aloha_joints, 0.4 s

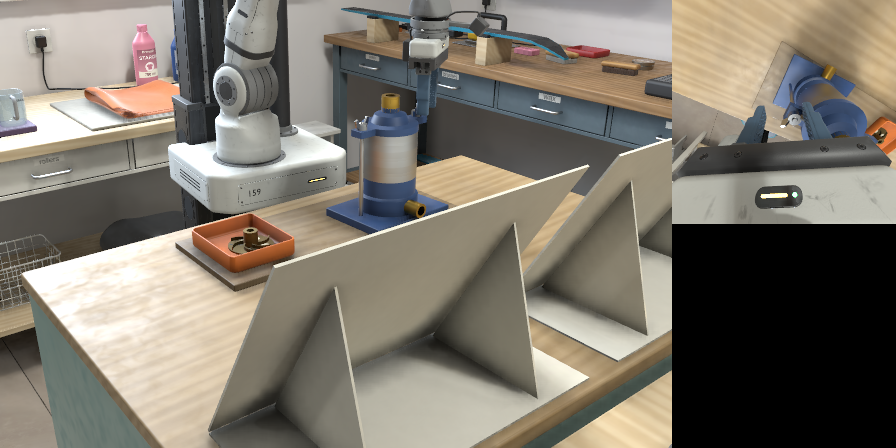R joints -19 12 104 0 64 -20, 500 156 205, -1 0 -100, 63 -77 -1, 49. Torso joints 483. Camera 1540 -668 532, -79 48 -39, 52 85 0
[-0.338, 0.207, 1.820, 0.004, 1.120, -0.348, 0.45, 0.483]

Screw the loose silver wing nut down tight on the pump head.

[-0.302, 0.186, 1.841, 0.000, 1.118, -0.384, 0.45, 0.483]
